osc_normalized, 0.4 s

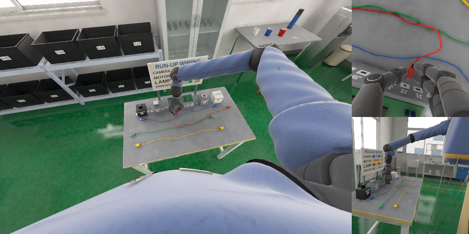R 700 -66 59, -1 0 -100, -39 92 0, 12, tips 0 -18 176, 15 18 178, -15 16 178. Camera 127 -11 883, 53 -4 -85, -9 -100 0

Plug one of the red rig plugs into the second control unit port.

[0.027, -0.005, 0.006, 0.000, 0.000, 0.015, 1.00, 0.000, 0.000, 0.000, 0.000, 0.000, 0.000, 0.000, 0.000, 0.000]
